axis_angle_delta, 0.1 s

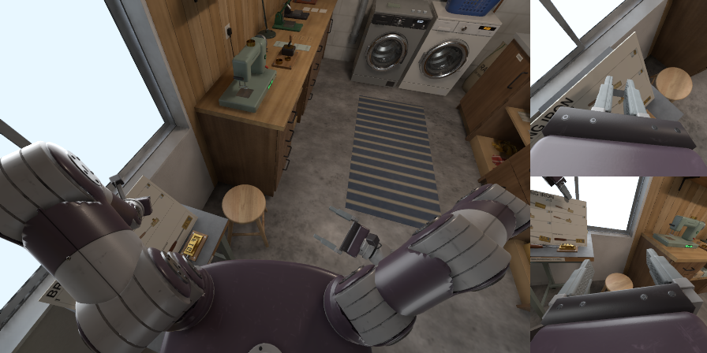R 300 -177 238, 54 84 -7, 79 -48 38, 94. L 317 439 281, 55 44 -71, 40 -89 -23, 23. Base. Camera 13 3 887, 58 3 -81, 6 -100 0

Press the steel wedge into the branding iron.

right position: 0.0 0.0 0.0
left position: 0.9 -3.7 -5.4; rotation: -0.11 0.00 -0.99 13.1; gripper: 0.0
base: 0.0 0.0 0.0
